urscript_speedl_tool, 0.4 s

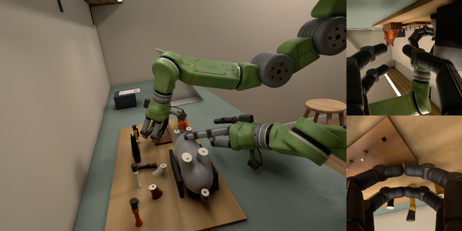R -110 332 621, -34 93 12, -35 0 -94, 0, tips 18 -8 130, 18 8 129, -18 6 129, -18 -6 129. L 79 279 526, -63 22 74, -77 -7 -64, 21, tips 18 4 145, 18 -33 147, -18 -33 146, -18 106 126. Base. Camera 359, -5 38 92, 99 12 0

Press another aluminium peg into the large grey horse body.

speedl(in_tool([-0.008, 0.000, -0.019, 0.00, 0.00, 0.00]), a=5) # right
rq_move(255) # right
set_thumb([0.000, 0.000, 0.000]) # right
set_index([0.000, -0.003, 0.002]) # right
set_middle([0.000, -0.003, 0.001]) # right
set_ring([0.000, 0.000, 0.000]) # right
speedl(in_tool([0.000, 0.000, 0.000, 0.00, 0.00, 0.00]), a=5) # left
rq_move(211) # left
set_thumb([0.000, 0.000, 0.000]) # left
set_index([0.000, 0.000, 0.000]) # left
set_middle([0.000, 0.000, 0.000]) # left
set_ring([0.000, 0.000, 0.000]) # left
set_base([0.000, 0.000, 0.000])
